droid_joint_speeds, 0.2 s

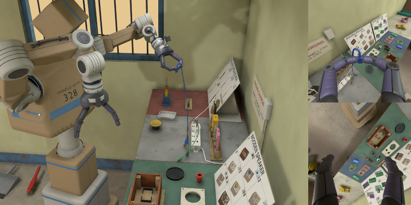R joints 145 31 -115 107 -84 45 107, 342 -259 1251, 0 0 -100, 64 77 0, 126, tips 0 -74 146, 0 74 147. L joints 101 67 -67 129 -63 -9 -146, 469 244 1287, 74 -44 -51, -50 -86 1, 7, tips 0 13 129, 0 -11 130. Torso joints 613. Base. Camera 858 -1056 1854, -32 82 -48, 93 36 -1

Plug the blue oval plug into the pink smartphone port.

[0.00, 0.00, 0.00, -0.01, 0.00, 0.00, -0.01, 0.00, 0.000, 0.000, 0.000, 0.000, 0.000, 0.000, -0.14, 0.48, 0.21, 0.16, 0.52, 0.55, -0.41, 1.00, 0.000, -0.016, -0.007, 0.000, 0.025, -0.015, 0.000, 0.000, 0.000, 0.00]
